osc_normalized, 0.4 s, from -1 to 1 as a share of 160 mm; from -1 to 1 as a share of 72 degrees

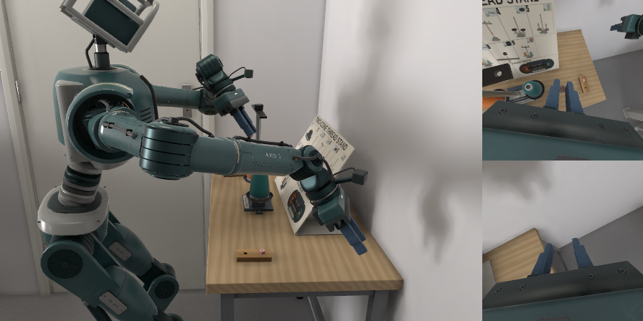R 549 -476 153, 54 -27 -79, -44 -90 0, 38. L 412 -84 299, 48 -38 -79, -61 -79 1, 13. Base. Camera 126 -1149 594, 22 92 -33, 97 -23 1

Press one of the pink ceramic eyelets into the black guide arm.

[0.000, 0.000, 0.000, 0.000, 0.000, 0.000, 0.31, 0.187, 0.375, 0.347, 0.002, -0.004, 0.092, 0.99, 0.000, 0.000, 0.000]
